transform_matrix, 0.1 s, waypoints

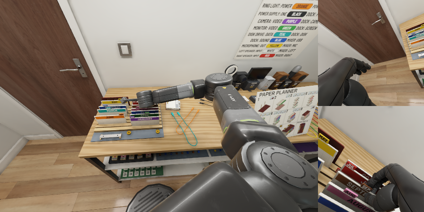R 537 -210 100, 18 -8 -98, 89 -42 19, 0, tips 15 40 123, 24 54 125, 6 54 125, -10 40 62, -21 39 56. L 272 342 476, 0 0 -100, -100 0 0, 96, tips 15 12 123, 21 -106 124, 4 -106 125, -13 -107 122, -28 -104 102. Base. Head -30 44. Camera 76 -40 581, 60 -36 -71, -50 -87 2
right matrix: 0.426 0.888 0.175 0.537 0.905 -0.419 -0.080 -0.210 0.002 0.193 -0.981 0.100; gripper: 0.000; thumb: 0.015 0.040 0.123; index: 0.024 0.054 0.125; middle: 0.006 0.054 0.125; ring: -0.010 0.040 0.062; little: -0.021 0.039 0.056
left matrix: -0.001 -1.000 0.000 0.272 -1.000 0.001 0.001 0.342 -0.001 0.000 -1.000 0.476; gripper: 0.096; thumb: 0.015 0.012 0.123; index: 0.021 -0.106 0.124; middle: 0.004 -0.106 0.125; ring: -0.013 -0.107 0.122; little: -0.028 -0.104 0.102
base: 0.000 0.000 0.000
head: -0.519 0.766

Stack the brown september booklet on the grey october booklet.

right matrix: 0.419 0.890 0.183 0.537 0.908 -0.411 -0.078 -0.211 0.006 0.198 -0.980 0.099; thumb: 0.017 0.055 0.118; index: 0.022 0.046 0.122; middle: 0.005 0.047 0.121; ring: -0.010 0.040 0.059; little: -0.021 0.040 0.055
left matrix: 0.000 -1.000 -0.001 0.272 -1.000 0.000 -0.001 0.341 0.001 0.001 -1.000 0.477
base: 0.000 0.000 -0.001
head: -0.533 0.764
